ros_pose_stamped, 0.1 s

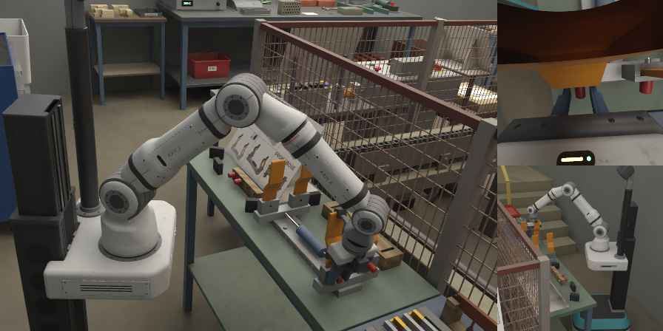R 590 -157 897, -9 20 -98, 92 39 -1, 32. Base. Camera 236 -1028 1657, 10 88 -46, 99 -7 9
pose: {position: {x: 0.5902, y: -0.1565, z: 0.8973}, orientation: {x: -0.551, y: -0.827, z: -0.058, w: 0.092}}
gripper: {position: 0.0324}
base: {forward: 0.0000, left: 0.0000, turn_left: 0.000}

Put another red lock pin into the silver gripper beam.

pose: {position: {x: 0.5916, y: -0.1606, z: 0.9010}, orientation: {x: -0.551, y: -0.827, z: -0.058, w: 0.092}}
base: {forward: -0.0002, left: 0.0000, turn_left: 0.000}
